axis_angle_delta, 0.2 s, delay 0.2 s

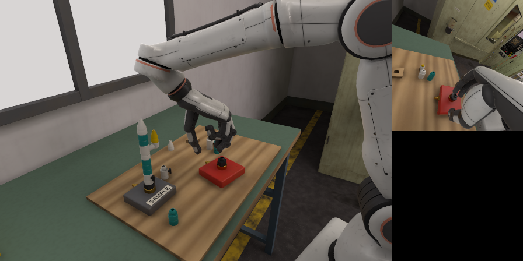R 495 102 938, -1 0 -100, -40 -92 1, 44, tips 21 34 176, 34 99 178, 9 99 178, -14 57 94, -30 56 84. Camera 34 520 1290, 70 -57 -43, -64 -77 -2

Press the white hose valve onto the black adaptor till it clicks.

position: 1.8 2.3 -0.1; rotation: 0.01 -0.01 1.00 35.4; gripper: 4.3; thumb: 0.0 0.0 0.0; index: 0.0 0.0 0.0; middle: 0.0 -0.1 0.0; ring: 0.0 0.0 -0.1; little: 0.0 0.0 0.0
